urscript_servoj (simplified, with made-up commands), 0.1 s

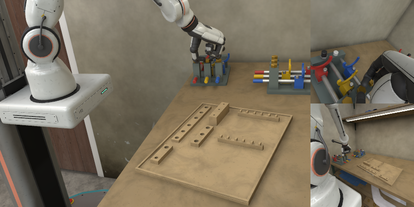R joints -36 21 118 68 9 -63, 503 407 96, -11 16 -98, 83 56 0, 5, tips 25 47 154, 25 84 158, 9 64 89, -14 61 80, -31 59 72. Torso joints 547. Base. Camera 798 -847 541, -36 83 -42, 93 34 -13
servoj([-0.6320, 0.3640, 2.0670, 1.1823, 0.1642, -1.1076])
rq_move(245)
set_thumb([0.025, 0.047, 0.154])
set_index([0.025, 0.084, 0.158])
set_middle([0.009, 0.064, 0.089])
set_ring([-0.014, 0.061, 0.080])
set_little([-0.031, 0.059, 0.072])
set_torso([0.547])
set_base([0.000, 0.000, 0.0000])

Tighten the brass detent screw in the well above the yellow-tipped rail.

servoj([-0.6185, 0.3712, 2.0559, 1.1774, 0.2208, -1.1897])
rq_move(241)
set_thumb([0.026, 0.045, 0.154])
set_index([0.026, 0.086, 0.157])
set_ring([-0.014, 0.059, 0.080])
set_little([-0.030, 0.059, 0.073])
set_base([0.000, 0.000, -0.0002])
